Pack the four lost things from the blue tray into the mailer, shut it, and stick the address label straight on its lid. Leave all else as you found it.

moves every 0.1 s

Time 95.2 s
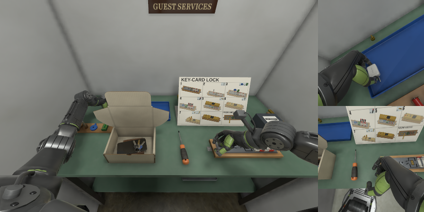C541 R557617317438577485529541586026t516519607i516576608m506544574r490540566l479540559e628556244 L417643403524597497491499400024t515481624i515428625m507456567r490460560l479461554e411598306 E518541

L500489499t500485497m500500497r500499497l500499498
L500478497
L500468494500501500500
L497466481500503501500m500499499r500499499l500499499
L493471461499505502500
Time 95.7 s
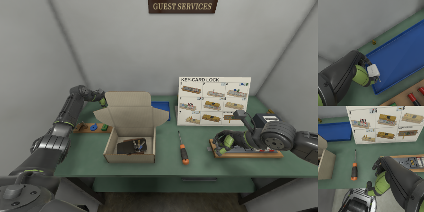C541 R557617317438577485529541586026t516519607i516576608m506544574r490540566l479540559e628556244 L417632400523597497489500401024t514481624i515428625m507456564r490459557l478459552e406597303 E518541

L489478445497506503500
L488482439497507504500r499498499l500499499
L489484439497508504500
L490485439497508503500e475498457
L490485439497508503500e482502458
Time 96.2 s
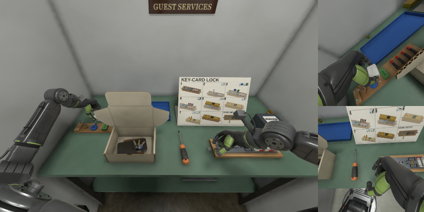C541 R557617317438577485529541586026t516519607i516576608m506544574r490540566l479540559e628556244 L411622369515598491477495403024t514481624i515428625m507455563r490457556l478458551e389598280 E518541

L491485438497508503500e489506458
L498489437499508501500
L509494438503508497500
L524498446504508495500
L541498462503508495500
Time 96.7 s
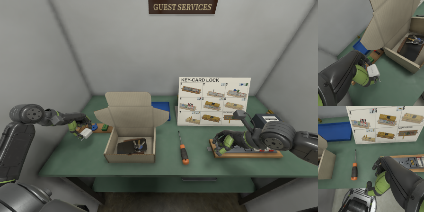C541 R557618318438577485529541586026t516519607i516576608m506544574r490540566l479540559e628556245 L413618338515599492463498407024t514481624i515428625m507455563r490457556l478458551e390607256 E518541

L555498480501509496500
L561498494499509496500
L562497502499509496500
L561496504499509497500
L553496502499507497500
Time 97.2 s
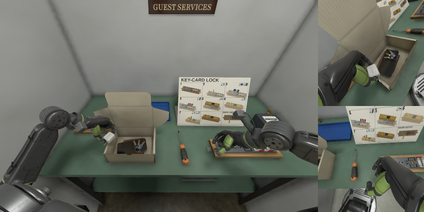C541 R557618318438577485529541586026t516519607i516576608m506544574r490540566l479540559e628556245 L444617334518598489448500415024t514481624i515428625m507455563r490457556l478458551e392609262 E518541

L541496501499505498500
L526497500499504498500
L511498500
hold
hold
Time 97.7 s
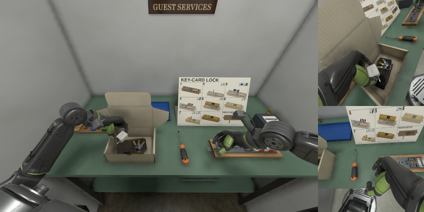C541 R557618317438577485529541586026t516519607i516576608m506544574r490540566l479540559e628556245 L456617335520597486443500418024t514481624i515428625m507455563r490457556l478458551e394609270 E518541

L499499499
hold
hold
L499500499
hold
hold
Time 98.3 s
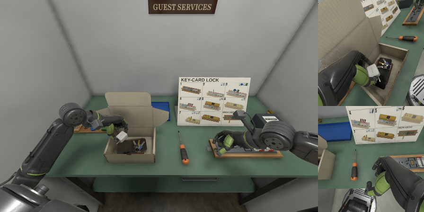C541 R557618318438577485529541586026t516519607i516576608m506544574r490540566l479540559e628556245 L456617335520597486443500418024t514481624i515428625m507455563r490457556l478458551e394609269 E518541

hold
L501511500
L501523500e507511489
L501529499
L500530499501501500500
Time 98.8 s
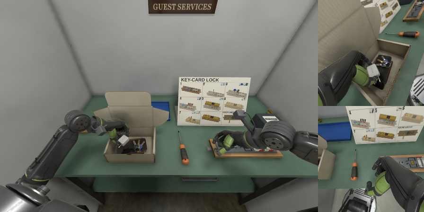C541 R557618318438577485529541586026t516519607i516576608m506544574r490540566l479540559e628556245 L456627335520597486443500418024t514481624i515428625m507455563r490457556l478458551e396612265 E518541

L500527499
L500522499
L500516499
L500512499
L500506499
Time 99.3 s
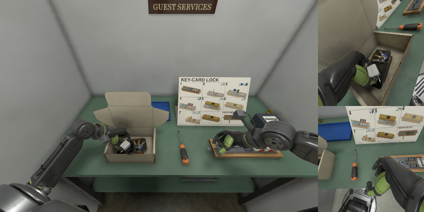C541 R557618318438577485529541586026t516519607i516576608m506544574r490540566l479540559e628556245 L456637335520597486442500418024t514481624i515428625m507455563r490457556l478458551e398615260 E518541

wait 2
Lt500493499i501508499
L499499499t500501500i500501500
Lt500502500i500498500
Lt500504500i500496500
Lt500509500i500489500m500501503r500501502l500501501
L500496499t500508500m500501506r501504504l501503503
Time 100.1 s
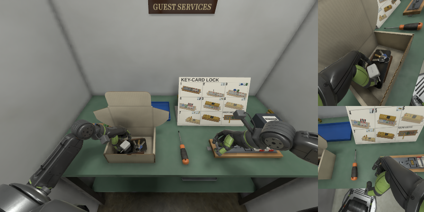C541 R557618318438577485529541586026t516519607i516576608m506544574r490540566l479540559e628556245 L456637335520597486443500418035t514488624i514420626m507456565r490457557l478459551e398615260 E518541

L500486499t501504500i501494500m500500506r500501505l501502506
L500475499i501499500m500500506r500501503l501502505
L500465499m500500505r500499504l500500502
L500459499t500499500r500499503l500500502
L499464499m499500502r500499503
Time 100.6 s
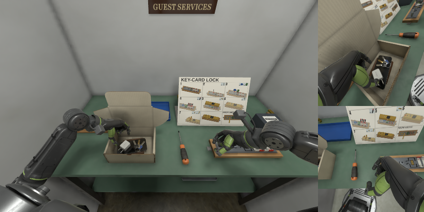C541 R557618318438577485529541586026t516519607i516576608m506544574r490540566l479540559e628556245 L456621335520597487443501418038t515490624i515416626m507456573r490458563l478461557e395611266 E518541

L500474499r500500502l501501502
L500486499m500500501l501500502e500498508
Lr500501501
Lr500501501
hold
Lr500501501
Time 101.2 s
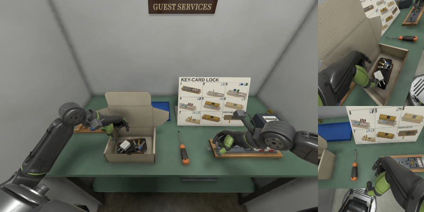C541 R557617318438577485529541586026t516519607i516576608m506544574r490540566l479540559e628556245 L456616335520597487443501418038t515489624i515416626m506456574r490459565l479461559e394609270 E518541

Re500511498
Re501522495
Re499527496
Re498525497
Re497525497
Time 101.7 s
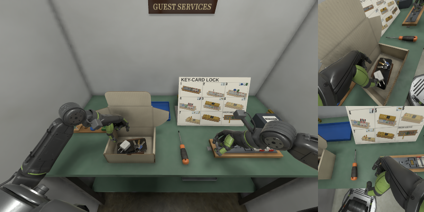C541 R557617318438577485530541586026t516519607i516576608m506544574r490540566l479540559e628566243 L456616335520597486443500418038t515489624i515416626m506456574r490460566l479461559e394609270 E518541

Re496526497
Re495526497
Re493527498
Re492527498
Re490528499
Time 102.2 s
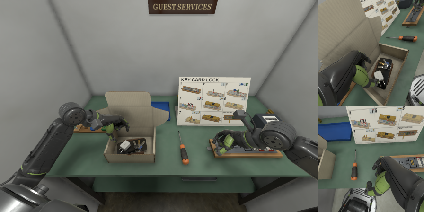C541 R557617318438577485529541586026t516519607i516576608m506544574r490540566l479540559e625580241 L456616335520597487443501418038t515489624i515416626m506456574r490460566l479461559e394609270 E518541

Re489529498
Re487529499
Re485529500
Re482530501
Re479531502
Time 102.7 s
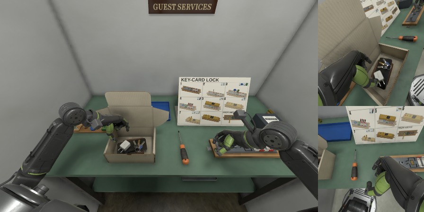C541 R557617318438577485529541586026t516519607i516576608m506544574r490540566l479540559e617596241 L456616335520597487443501418038t515489624i515416626m506456574r490460566l479461559e394609270 E518541

Re478529503
hold
Re494506501
R501499499
hold
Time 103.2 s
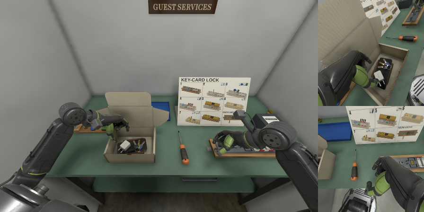C541 R557618318438577484529541586026t516519607i516576608m506544574r490540566l479540559e611604241 L456617335520597487443501418038t515489624i515416626m506456574r490460566l479461559e394609270 E518541

hold
B499500502
B493498511
B482494528
B470490545
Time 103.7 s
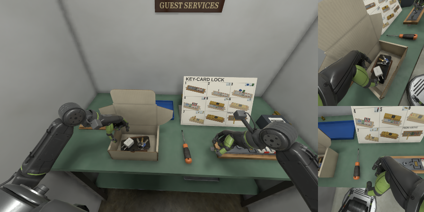C541 R557618316438577484529541586026t516519607i516576608m506544574r490540566l479540559e611604238 L456617334520597486443500418038t515489624i515416626m506456574r490460566l479461559e395609270 E518541

B462487557
B458486563
B459486563
B464488556
B473491542
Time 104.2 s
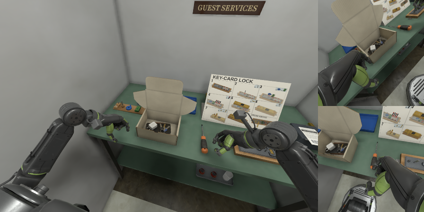C541 R558617318438577485529540587026t516519607i516576608m506544574r490540566l479540559e612604243 L456616336520597487443501418038t515489624i515417626m506456574r490460566l479461559e396609275 E518541

B484495526
hold
hold
hold
hold
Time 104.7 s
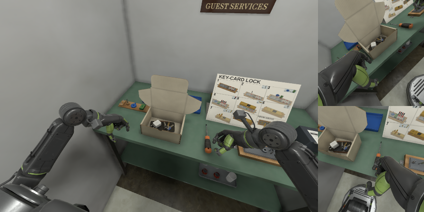C541 R557618317438577484529541586026t516519607i516576608m506544574r490540566l479540559e611604241 L456617335520597486443500418038t515489624i515417626m506456574r490460566l479461559e394609269 E518541

hold
hold
hold
hold
hold
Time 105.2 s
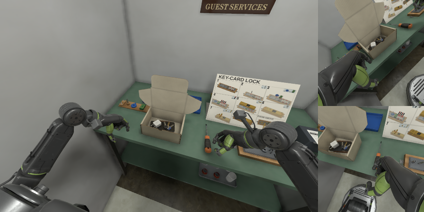C541 R557618318438577485529541586026t516519607i516576608m506544574r490540566l479540559e611604242 L456617335520597487443501418038t515489624i515417626m506456574r490460566l479461559e394609270 E518541

hold
hold
Lt500504501i501495501m499500508r500501503
Lt500512501i502488501m498492529r500502518l501503510
Lt500518500i504485500m498465546r498482545l500495533
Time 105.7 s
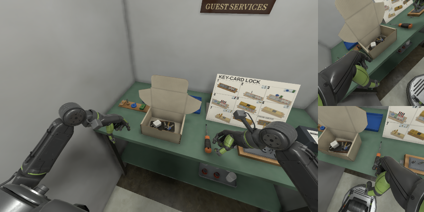C541 R557618318438577485529541586026t516519607i516576608m506544574r490540566l479540559e611604242 L456617335520597487443501418052t515498625i517407627m505454595r490463579l480463566e394609270 E518541

Lt500518498i505486498m498441539r496445551l496466547
Li504490498m500447520r497441535l491437532
Lm501475503r500457509l495447510
Li500497499m500490499r501482498l498472495
Lr501489498l500490495
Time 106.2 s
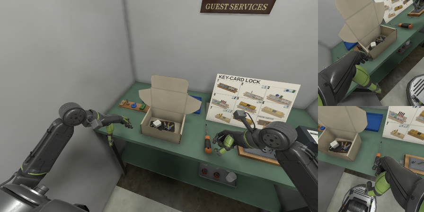C541 R557618318438577484529541586026t516519607i516576608m506544574r490540566l479540559e611604241 L456617335520597487443501418096t515512623i521394624m504396625r488399622l474404606e394609270 E518541

Lr500493499
hold
Ri500500501 Ll499495497
Rt501497506i500505508m500500508
Rt503487514i502516515m499508528
Rt500477516i503525514m499535546
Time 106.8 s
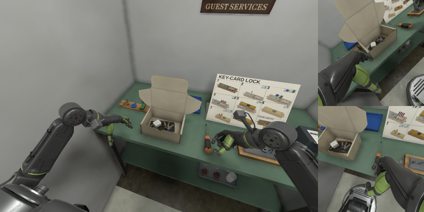C541 R557618318438577484529541586034t517514614i516583617m506544586r490540566l479540559e611604241 L456617335520597487443501418096t515512623i521394624m504394625r488393622l473399604e394609270 E518541

Rt497475510i505523507m500557540
Rt500482502i503511501m501545521
Rt499493500i504504500m501527503
Rt500497499i503501500m501513499
Rt499499500
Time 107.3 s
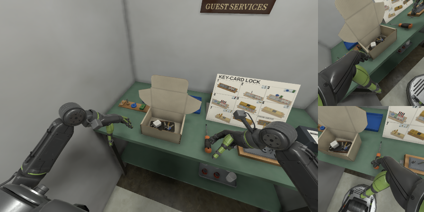C541 R557618318438577484529541586096t516488623i523606624m506602625r490540566l479540559e611604241 L456617335520597487443501418096t515512623i521394624m504394625r488393622l473399604e394609270 E518541

hold
hold
R501493510503502500500t500512501i500491501m500490500 L502493514499496497500t500486501i500509501m500510500r500509500l499509504
R501486522506505499500t500513501i500488501m500488500 L504487530498492493500t500484501i500512501m500513500r500512500l500511505
R500480534509507499500t500513501i500487500m500488500 L505481546497488490500t500486500i500513500m500512500r500511500l500512504
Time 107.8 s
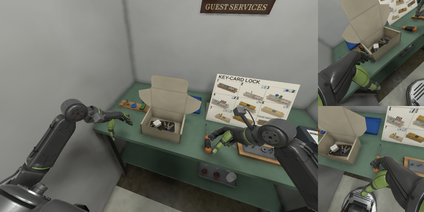C541 R558615323438578490532537587087t515496624i523597625m506598625r490540566l479540559e610603245 L457614342526596486447502415083t515501624i521403625m504402625r488402622l473408608e396609275 E518541

R500477542511508499500i500488500m500488500 L506478555496485489500t500488500i500512500m500512500r500511500l500513501
R501474546512509499500i500488500m500488500 L507476559496484488500t500486500i500513500m500512500r500512500
R501473546513509499500t500503498i500487500m500488500 L508475558497484488500t500486500i500513500m500512500r500511500l500509499e526495540
R501472545513509499500t500509499i500488500m500488500 L508475557497484487500t500489500i500512500m500512500r500512500l500503500
R501473544513509499500t500511500i500495500m500489500 L508475557497484487500t500498500i500505500m500510500r500511500l500503500
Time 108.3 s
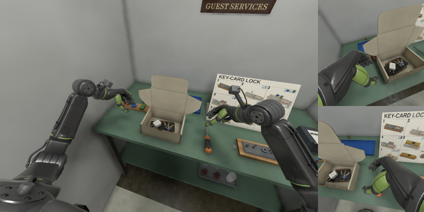C541 R558602348440579516547518587056t515507624i523578625m506579625r490540566l479540559e603600259 L461602372549586489474503404045t515481624i521423625m504421625r488419622l473424609e407605296 E518541

R500475543513509499500t500512500i500495500m500495500 L508476557497484488500t500498500i500505500m500505500r500505500
R500477541512509499500t499500500i500499500m500499500 L508477554497484489500t500501500i500501500m500499500r500504500
R500481532509507499500t500503500i500495500m500498500r500500499l500500499 L507481543498487491500t500495500i500504500m500500499
R501486521507505499500t500504500i500498500m500498500r500500501l500499500 L505486529499491493500t500499500i500501500m500501500
R501492509t500505500m500499500r500500501 L504492514500495496500t500494499i500504499m500503500
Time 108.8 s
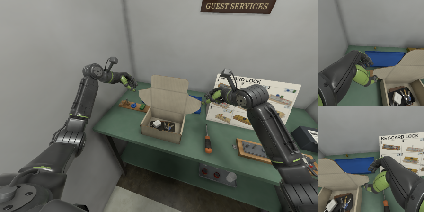C541 R558591368446575538558501581041t515517624i523572625m506572625r490540565l478539559e596596269 L465591398566575499498500400037t515478624i521428625m504426625r488427622l473425609e420597311 E518541

Rt500501500 Lt500498500i500501500m500499501
Rt500504499i500498499m500498499r500500499 Lt500501500i500499500m500501500
Rt500501500i501500500m500499500r499500500 Lm500501500
Rt500505500i500499500m500498500r500500499
Rt500501500i500502500m500501500r500500501
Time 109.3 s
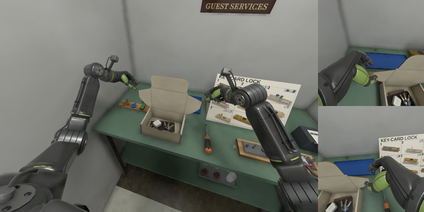C541 R558591369446574539559500581035t515521624i524571625m506571625r490540566l478539559e595596270 L466591400567574500500500400036t515478624i521428625m504427625r488427622l473425609e421597312 E518541

R501500499i500501500m500501500
hold
hold
hold
R496506501t500502500r500500499 L507505497t500498500r500503500l500503500
